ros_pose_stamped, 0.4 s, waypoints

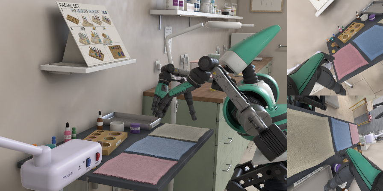R 593 -133 889, 44 -2 -90, -46 85 -24, 96, tips 15 -12 123, 21 106 124, 4 106 125, -13 107 122, -28 104 102. L 317 432 1010, 0 0 -100, -100 0 0, 96, tips 15 12 123, 21 -106 124, 4 -106 125, -13 -107 122, -28 -104 102. Base. Camera -70 1785 1343, 35 -92 -18, -93 -36 2
right_pose: {position: {x: 0.5926, y: -0.1327, z: 0.8895}, orientation: {x: -0.260, y: 0.939, z: -0.070, w: 0.213}}
right_gripper: {position: 0.0960}
right_thumb: {thumb_x: 0.0150, thumb_y: -0.0120, thumb_z: 0.1231}
right_index: {index_x: 0.0211, index_y: 0.1057, index_z: 0.1242}
right_middle: {middle_x: 0.0040, middle_y: 0.1063, middle_z: 0.1253}
right_ring: {ring_x: -0.0125, ring_y: 0.1067, ring_z: 0.1216}
right_little: {little_x: -0.0281, little_y: 0.1044, little_z: 0.1022}
left_pose: {position: {x: 0.3172, y: 0.4317, z: 1.0100}, orientation: {x: -0.707, y: 0.707, z: 0.000, w: 0.000}}
left_gripper: {position: 0.0960}
left_thumb: {thumb_x: 0.0150, thumb_y: 0.0120, thumb_z: 0.1231}
left_index: {index_x: 0.0211, index_y: -0.1057, index_z: 0.1242}
left_middle: {middle_x: 0.0040, middle_y: -0.1062, middle_z: 0.1253}
left_ring: {ring_x: -0.0125, ring_y: -0.1069, ring_z: 0.1215}
left_little: {little_x: -0.0281, little_y: -0.1044, little_z: 0.1022}
base: {forward: 0.0000, left: 0.0000, turn_left: 0.000}

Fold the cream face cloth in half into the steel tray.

right_pose: {position: {x: 0.5729, y: -0.1426, z: 0.8835}, orientation: {x: -0.077, y: 0.993, z: -0.026, w: 0.086}}
right_thumb: {thumb_x: 0.0149, thumb_y: -0.0120, thumb_z: 0.1231}
left_pose: {position: {x: 0.3174, y: 0.4319, z: 1.0095}, orientation: {x: -0.707, y: 0.707, z: 0.000, w: 0.000}}
base: {forward: -0.0004, left: -0.0003, turn_left: 0.000}
